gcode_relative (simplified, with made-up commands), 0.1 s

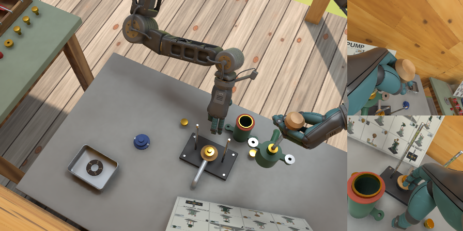R 462 94 103, 2 9 -100, 100 -5 2, 74, tips 15 2 124, 24 91 126, 7 91 125, -10 41 66. L 579 232 435, -18 -93 -32, -97 13 19, 0, tips 15 -54 119, 23 -47 123, 5 -36 117, -10 -44 56. Base. Camera 984 139 1174, -41 -17 -90, -34 94 -3

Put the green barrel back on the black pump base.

T1 G91 G1 X-1.8 Y-0.8 Z0.2 A3.7 B-0.1 C-0.1 S73.7
